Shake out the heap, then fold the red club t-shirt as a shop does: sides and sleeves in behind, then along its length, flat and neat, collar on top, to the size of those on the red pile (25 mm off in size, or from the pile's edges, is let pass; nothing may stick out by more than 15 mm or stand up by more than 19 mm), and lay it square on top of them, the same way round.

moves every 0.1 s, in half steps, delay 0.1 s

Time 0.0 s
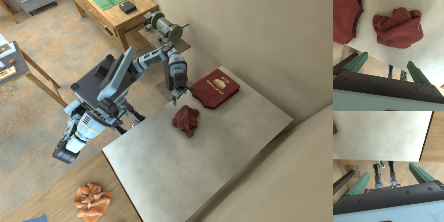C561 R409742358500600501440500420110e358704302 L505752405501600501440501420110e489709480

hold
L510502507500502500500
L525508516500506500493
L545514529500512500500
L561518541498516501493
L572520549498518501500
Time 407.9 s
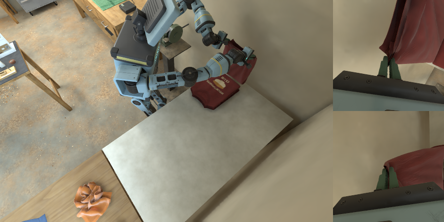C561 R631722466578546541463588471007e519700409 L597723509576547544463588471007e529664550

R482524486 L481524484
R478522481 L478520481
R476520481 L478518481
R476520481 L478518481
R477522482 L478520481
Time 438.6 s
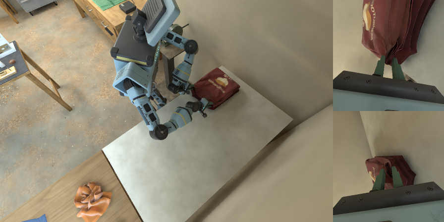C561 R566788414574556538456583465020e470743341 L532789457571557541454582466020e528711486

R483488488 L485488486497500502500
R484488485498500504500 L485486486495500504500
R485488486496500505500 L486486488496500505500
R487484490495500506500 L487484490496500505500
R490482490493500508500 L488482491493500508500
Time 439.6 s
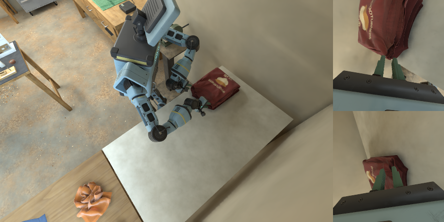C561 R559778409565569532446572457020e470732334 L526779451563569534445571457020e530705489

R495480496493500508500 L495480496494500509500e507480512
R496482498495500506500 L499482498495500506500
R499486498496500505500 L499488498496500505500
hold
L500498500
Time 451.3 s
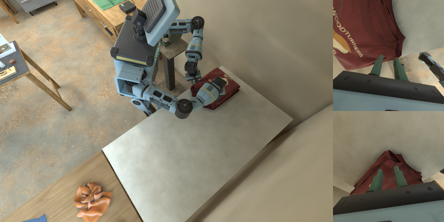C561 R570777419499600510400499504032e509715366 L538777459525597508403524507031e539695525

R507504502502532513497 L505504504500534503500
R508504504501534512500 L505504504498534501500
R507506502501534512500 L505506504496534501500
R505506504501534512500 L505506504496534501500
R507508502500534510500 L506506505496534501500e499494526
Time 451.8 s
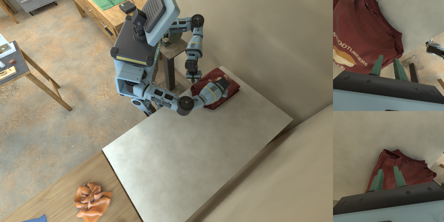C561 R572778420491599512406488533029e511716372 L540778460525597499409523534031e539695531

R505508504500534510500 L505508504496534501500e499494526
R505510504500534510500 L505510504494534502497e496498528
R507508502502534509500 L505508504494536502500
R508508504502534509500 L505510506496534501500
R507514502501534512500 L503514508496534501500
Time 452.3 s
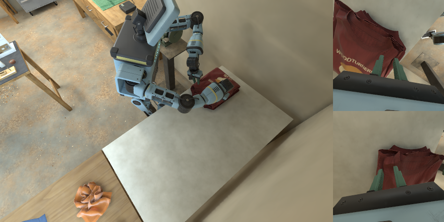C561 R573781421486597517426478563029e512717376 L541781461520597486426525563028e538695538

R507510502500532510500 L506510505496534501500
R505508504500526507500 L505506504496528501500
R504506502501518504500 L502506503498518501500
R501504502500510503500 L501504502498510501500
hold
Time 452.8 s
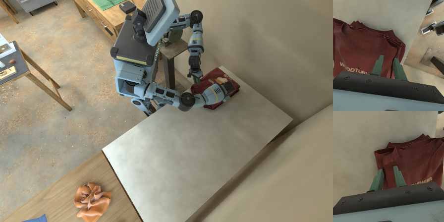C561 R574782422484597520439474575029e513719379 L542783462517597480439526575028e538696543

hold
hold
R500504500 L500504500
R501510502 L501508502
R502518503 L502514503
R502520503 L504518505
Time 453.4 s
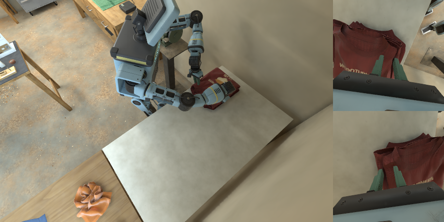C561 R575784422484597520439474575029e513720381 L542784462516597480439526575028e538697543

R502520503 L502520506500498500500
R504520505 L504520505
R504518505 L504516505
R501514502 L502512503
R500506500 L501506502
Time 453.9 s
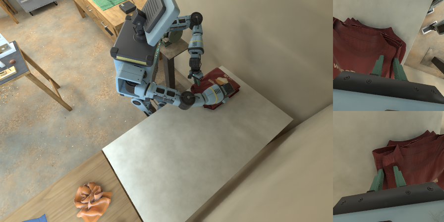C561 R575790423484597520439474575029e513722384 L543789464517597480439526575028e537700544

R500502500500498500497
hold
hold
hold
hold
R500500500500500500494 L500500500500500500490
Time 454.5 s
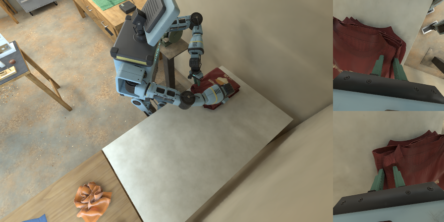C561 R575790423484597520439474575020e513722384 L543789464517597480439526575026e537700544

L500500500500500500490
hold
L500500500500500500504
R500500500500500500494 L500500500500500500497
hold
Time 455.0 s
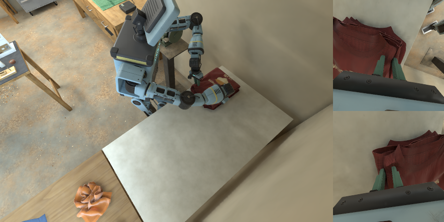C561 R575790423484597520439474575014e513722384 L543789464517597480439526575016e537700544

hold
hold
R500500500500500500493 L500500500500500500493
R500500500500500500493 L500500500500500500493
R500500500500500500495 L500500500500500500495
hold
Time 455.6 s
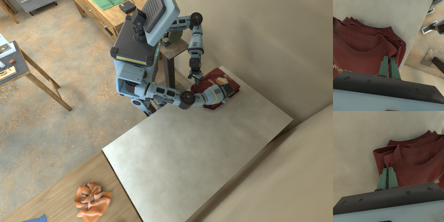C561 R575790423484597520439474575003e513722384 L543789464517597480439526575004e537700544

hold
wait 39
R500496500 L500496500501500502500
R502492499499502498500 L498492501
R500486497 L497488500504500502500
R498484497498500497500 L496484501
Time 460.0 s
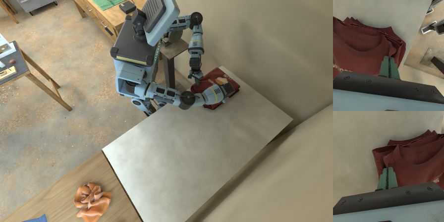C561 R575788423484597519439475575003e513721383 L543788464515597481438524575003e538699543

R498482494495500496500 L494482499504502505500
R498482494495500496500 L494482499504502505500e502480493
R494486492 L492486496
R490490487 L488490494503500500500
R488492487 L487492492
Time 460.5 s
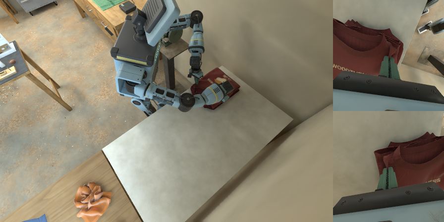C561 R574784421487598517439479576003e512719377 L541784463513598484438521576003e538695541

R486494488 L487496492501500502500
R486498488 L487498492
R486498485 L487498492
R485500486 L487498490
R485500486 L487500490
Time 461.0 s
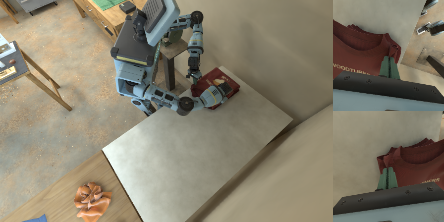C561 R570783417487598517439479576003e510719371 L537783461513598484438520576003e538695539

R486502488 L486502491
R486502488 L487504492
R486504488 L488504491
R486504488 L488504491
R487504490 L491504492
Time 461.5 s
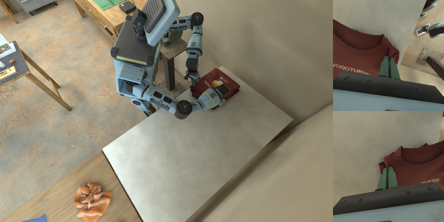C561 R566784414487598517439479576003e507720365 L534784458513598484438520576003e539696536

R491504492 L492504493
hold
hold
hold
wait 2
R500506500509500508500 L501508502490500490500
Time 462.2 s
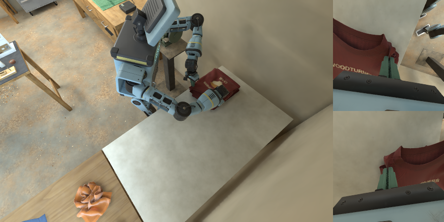C561 R565784413487598517439479576003e506720364 L533784457513598484438520576003e539697535

R499514498520500517500 L501516502480500483500
R499518498524500519500 L498520501474502479500
R503512498522500519500 L500516500476502481500
R502508499514500512500 L500510500486500488500
hold
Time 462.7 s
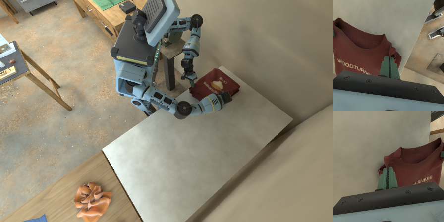C561 R565788413472590534444456570003e508724370 L533788458527590466443543570003e537705543

L499500498499500498500
hold
hold
hold
R500500500500500500513 L500500503500500500513
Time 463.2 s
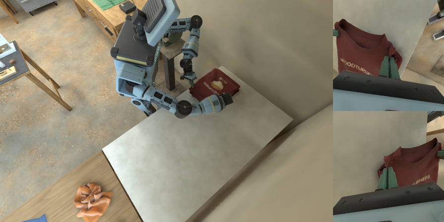C561 R565788413473590534444456570003e508724369 L533788457527590466444544570003e537705544

hold
L500500500
hold
hold
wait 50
R504490495 L495492504
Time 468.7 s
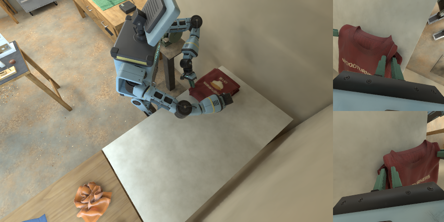C561 R565788413473590534444456570016e508724369 L533788458527590466444544570016e537705544

R507478490497500500503 L492482509500498500503
R509466486495500496500 L492466513504492502500
R508460484492500493500 L497456512508486507503e502456496
R506456485490500493500 L504450512511482512500
R505460486487500490503 L506450511512478513503
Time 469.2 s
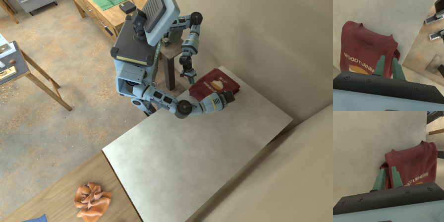C561 R567778410476593529442463572019e508719366 L532779461526593473436538567021e537697544

R503470488492500486500 L510456513510474513500
R502476486498500481500 L515458514504470512503
R502484486503502478500 L524462512500468513500
R502486486508502477500 L532464509500468513500
R500490487507502480500 L538468507498470511500
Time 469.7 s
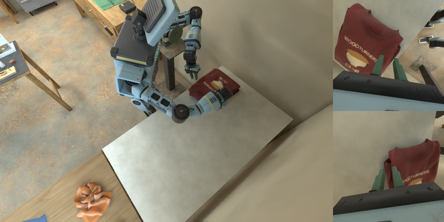C561 R568772406494596528437475574022e502716355 L537768464520596483416526547027e537690546

R500490487507502480500 L544470505497472510505
R500492487506502481500 L544474505500472510500
R499492486506502481500 L545476503500472510500
R499494486506502481500 L547478502499474508500e499488498
R500494487507502482500 L548480504498474507505e500490497
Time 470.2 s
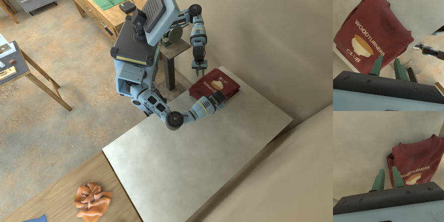C561 R568770402513594532435483574022e493717345 L550761465515598487404518523032e536687547

R502494489507502482500 L548482504499474508500e502494496
R500496487506502481500 L548486504497474510500
R500494487507502480500 L550484503499472508500
R503496488507502480500 L550488503499472508505
R506498488507502480500 L550492503499472508500
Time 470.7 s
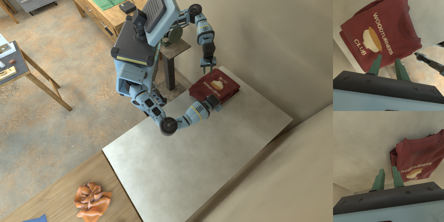C561 R569769398532587538434492575022e485719338 L564756466509599489401509494042e537687545

R506498488508502481500 L552494506500472507504
R508498487511502482500 L552494506501474504500
R508500487511502482500 L552494506500476503503
R508502487512502483500 L551494504500476503500e503498478
R510502487512502483500 L552494506500474503503e502496473
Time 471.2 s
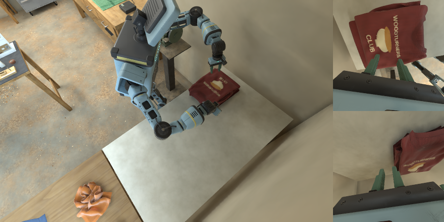C561 R571768394547576545435496575022e477722334 L579755467507599491405504470052e538688540

R512502486511502482500 L552494506500474503500
R512504486511502482500 L552498506501476504503
R512506486512504483500 L551500504501476504500
R515504486511504484500 L552496503501476502503
R514506485510502483500 L554496505501476502500
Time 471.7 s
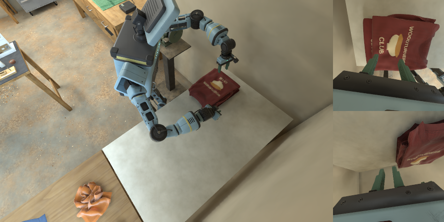C561 R574769391559564550436498577022e471725332 L591754468506600493413502450058e539690531

R513508488510502483500 L551498504500478503500
R512506489509502486500 L541500504500482503500
R510504493507500490500 L530500503501486502500
R505504496 L516500501
hold
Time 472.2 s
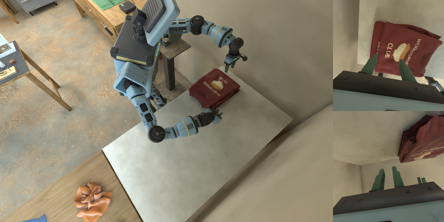C561 R577771388566553553437500577022e468729332 L601754469504600495421500438058e539693521

hold
hold
R500496500 L501504502
Re502498493 L500514500e508522511
R500496500e503504488 L498524501500500503500e515544516
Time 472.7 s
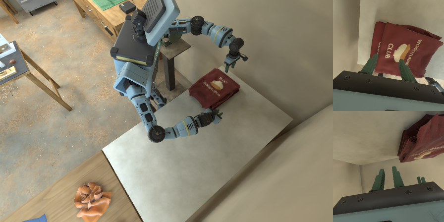C561 R577770388566553553437501577022e469728332 L601755469504600495421500438058e539694521

Re504512485 L498532501e520560520
Re502514483 L502526499e520560523
Re502520483 L500532500e520566523
Re504526485 L500536500e519570518
Re504526485 L501534502e516570515
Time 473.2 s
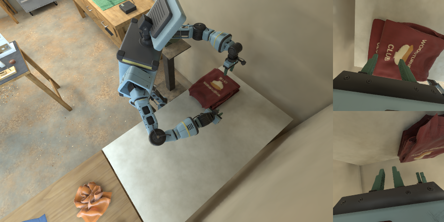C561 R577771388566553553437500578022e469734328 L601765469503600495422499438058e544712527

R501498502e505528486 L500534500e516570511
Re503528488 L500532500e513570508
R498498501e504528489 L500532500e511568504
Re503528490 L500530500502500499500e510564503
R500502500e504528492 L500526500e507558500
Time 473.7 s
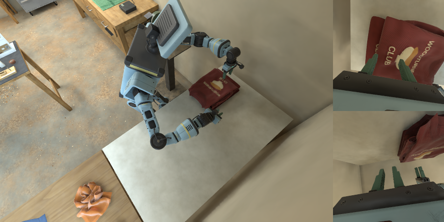C561 R577771388566553553437500578022e470742325 L601775469503600495422499438058e548732529

Re504522495 L502518499e506548498
L502512499499500498500e502538496
R500502500 L500510500e499532496
L500504500e498522494
Le498512494
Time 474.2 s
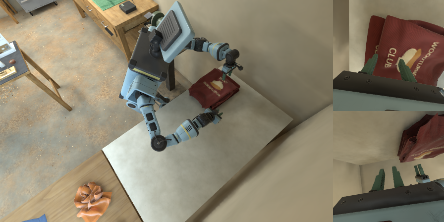C561 R577771388566553553437500577022e471745324 L601777469504600494422500438058e548742528

hold
hold
hold
L507504500494502499497
L516506498488502497489
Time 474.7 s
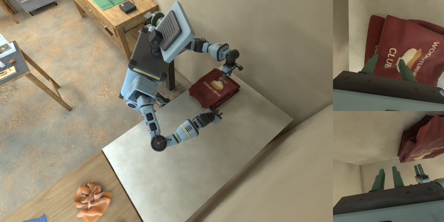C561 R577771388566553553437500577022e471745324 L602778469505600492421498438049e548742528

L526510498480502497500
L533514497473504498491
L536514498470504497500
L536514498472504496496
L529512498478504497500
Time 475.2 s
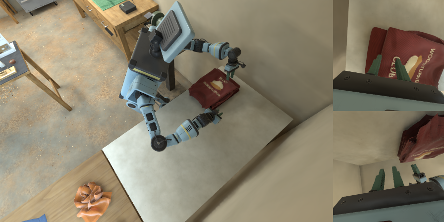C561 R577771388566553553437500577022e471745324 L610781468506595470419487442034e547746531

L520506497484502499500
L512502499492500499500
hold
L498502501
hold
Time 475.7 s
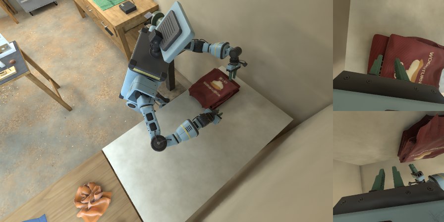C561 R577771388566553553437500577022e471745324 L613782468506593463419483444034e547747531

L500502500
L500504500
L499508498
L499510498
L499510498
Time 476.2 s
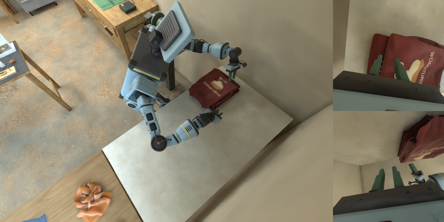C561 R577771388566553553437500577022e471745324 L613783468506593463419483444034e547747531

L499512498
L499512498
L499512498
L497512500498502501500
L497512500
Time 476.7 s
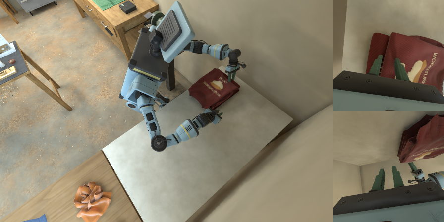C561 R577771388566553553437500577022e471745324 L612786468506592462418483445034e546749531

L500512500
L500512500
L499512498
L499510498
L499510498
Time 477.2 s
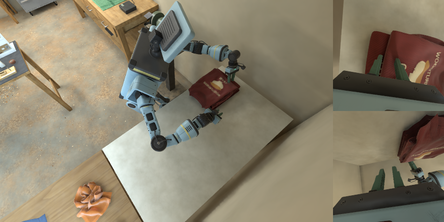C561 R577771388566553553437500577022e471745324 L612789468506592462418482445034e546751531

L499512498
L499512498
L499512498
L497510500
L498508501
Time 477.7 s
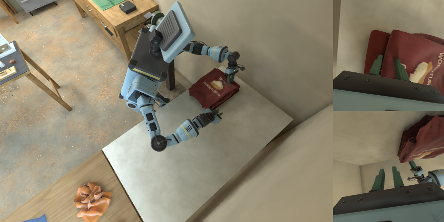C561 R577771388566553553437500577022e471745324 L611792467506592462418482445035e545752531

L500506500
hold
hold
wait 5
L500500500501498502494
hold
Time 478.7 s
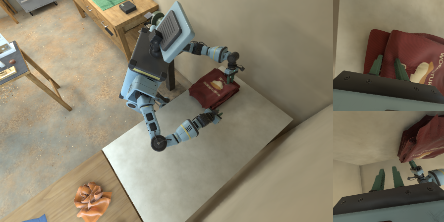C561 R577771388566553553437500577022e471745324 L611793467505592462419482445032e545752531

L500502500500500500500
hold
L501502502500500500494
hold
L500500500502500499497
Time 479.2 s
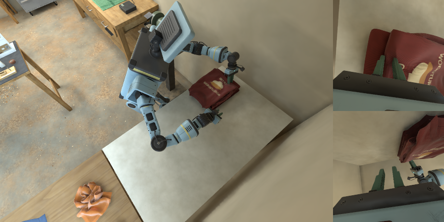C561 R577771388566553553437500577022e471745324 L611793467505592462419482444023e545752531

hold
hold
hold
L502500499500500500495
hold
hold
